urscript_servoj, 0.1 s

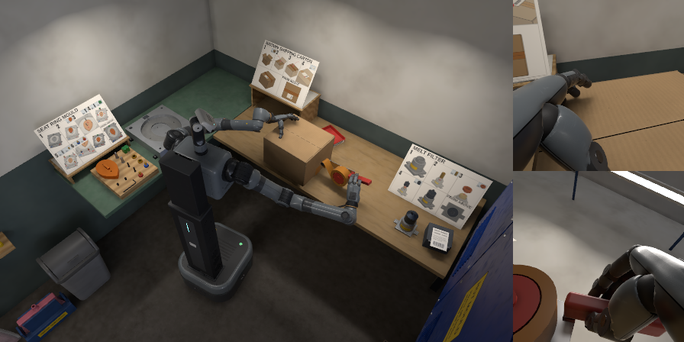R joints 23 37 92 64 99 -94 -82, 424 -708 172, 99 14 -10, 8 14 99, 16, tips 15 29 123, 25 60 125, 6 63 125, -14 43 56. L joints 69 13 -55 96 32 -68 90, 557 -250 216, 1 -59 -80, -98 14 -12, 96, tips 19 37 106, 32 -130 106, 6 -131 108, -21 -132 103. Torso joints 600. Base. Camera -922 -904 1694, 56 34 -75, 50 -87 -2
servoj([0.3988, 0.6515, 1.6002, 1.1185, 1.7348, -1.6447, -1.4393]) # right
rq_move(212) # right
set_thumb([0.015, 0.029, 0.123]) # right
set_index([0.025, 0.060, 0.125]) # right
set_middle([0.006, 0.063, 0.125]) # right
set_ring([-0.014, 0.043, 0.056]) # right
servoj([1.2120, 0.2302, -0.9599, 1.6759, 0.5608, -1.1897, 1.5733]) # left
rq_move(0) # left
set_thumb([0.019, 0.037, 0.106]) # left
set_index([0.032, -0.130, 0.106]) # left
set_middle([0.006, -0.131, 0.108]) # left
set_ring([-0.021, -0.132, 0.103]) # left
set_torso([0.600])
set_base([0.000, 0.000, 0.0000])

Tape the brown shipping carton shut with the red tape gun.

servoj([0.4380, 0.6426, 1.6084, 1.0757, 1.7690, -1.6427, -1.4159]) # right
rq_move(251) # right
set_thumb([0.026, 0.059, 0.112]) # right
set_index([0.024, 0.045, 0.118]) # right
set_middle([0.006, 0.049, 0.119]) # right
servoj([1.2019, 0.2274, -0.9659, 1.6670, 0.5616, -1.1794, 1.5738]) # left
set_thumb([0.013, 0.038, 0.105]) # left
set_middle([0.006, -0.131, 0.107]) # left
set_ring([-0.020, -0.127, 0.107]) # left
set_base([0.000, 0.000, 0.0004])
